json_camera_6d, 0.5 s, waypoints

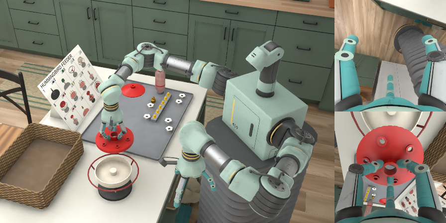R -229 100 1719, -1 78 63, -89 -30 36, 35, tips 0 -25 146, 22 12 146, -22 13 146. L 74 254 1341, -1 78 63, -47 -56 69, 142, tips 0 82 147, 71 -41 147, -71 -41 147. Base. Camera 1362, 1 -78 -63
{"right": {"position": [-0.229, 0.100, 1.719], "rotation": [-0.464, 0.552, -0.692, -0.886, -0.297, 0.357], "gripper": 0.035, "thumb": [0.000, -0.025, 0.146], "index": [0.022, 0.012, 0.146], "middle": [-0.022, 0.013, 0.146]}, "left": {"position": [0.074, 0.254, 1.341], "rotation": [-0.882, 0.289, -0.371, -0.470, -0.555, 0.686], "gripper": 0.142, "thumb": [0.000, 0.082, 0.147], "index": [0.071, -0.041, 0.147], "middle": [-0.071, -0.041, 0.147]}, "base": [0.000, 0.000, 0.000]}

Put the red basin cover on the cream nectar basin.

{"right": {"position": [-0.227, 0.188, 1.640], "rotation": [0.144, 0.617, -0.774, -0.990, 0.084, -0.118], "gripper": 0.020, "thumb": [0.000, -0.011, 0.140], "index": [0.002, 0.001, 0.136], "middle": [-0.003, 0.002, 0.136]}, "left": {"position": [0.075, 0.255, 1.340], "rotation": [-0.882, 0.287, -0.372, -0.470, -0.556, 0.685], "gripper": 0.142, "thumb": [0.000, 0.082, 0.147], "index": [0.071, -0.041, 0.147], "middle": [-0.071, -0.041, 0.147]}, "base": [0.000, 0.000, 0.000]}
